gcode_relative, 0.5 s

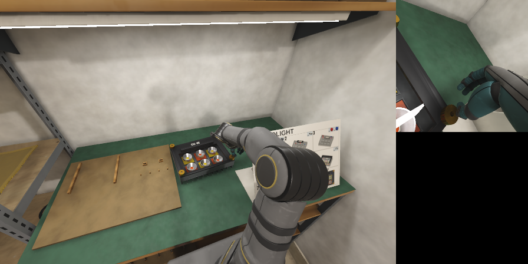R 455 -203 79, 0 0 -100, 31 -95 0, 20, tips 4 32 99, 18 65 105, 4 65 105. Base. Camera 21 127 620, 75 -24 -62, -31 -95 0

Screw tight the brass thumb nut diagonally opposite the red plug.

G91 G1 X-0.3 Y0.3 Z0.2 A0.0 B0.0 C0.0 S70.4
M100 (thumb) 11.9 -6.7 -1.6
